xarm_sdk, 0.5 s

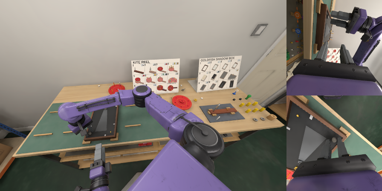R 519 14 61, -1 1 -100, -17 99 1, 24. L 369 0 89, 90 -42 -8, 7 -3 100, 40. Base. Head -43 45. Camera 110 -56 622, 52 -48 -71, -68 -73 0
right.set_servo_cartesian([519.0, 13.9, 61.0, 179.6, -0.2, -170.3])
right.set_gripper_position(213)
left.set_servo_cartesian([368.8, -0.4, 89.5, 94.7, 0.2, 64.8])
left.set_gripper_position(362)
base.move(0.0, 0.0, 0.0)
head.move(-43.0, 45.0)

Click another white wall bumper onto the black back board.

right.set_servo_cartesian([500.8, -89.2, 112.3, 179.8, -0.2, -182.6])
right.set_gripper_position(636)
left.set_servo_cartesian([368.5, -0.3, 89.4, 94.7, 0.1, 64.8])
